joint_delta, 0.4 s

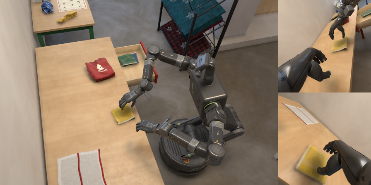R joints 108 33 -101 106 44 -60 76, 597 -50 873, 25 6 -97, 94 25 26, 67, tips 15 6 125, 21 88 125, 4 88 125, -13 89 122, -28 90 109. L joints 132 63 -119 115 97 -33 8, 525 186 932, 18 -17 -97, -71 66 -24, 40, tips 15 -20 124, 21 -74 125, 4 -74 125, -13 -75 122, -28 -76 109. Torso joints 174. Base. Camera 796 984 2383, -16 -60 -78, -98 19 6

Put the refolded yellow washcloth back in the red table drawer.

R493548487613393466583503t500498500i499502500m500501500r500501500l500502499 L502500501500502498500501t500500500i500500500m500500500r500500500l500500500 T499 B500500500
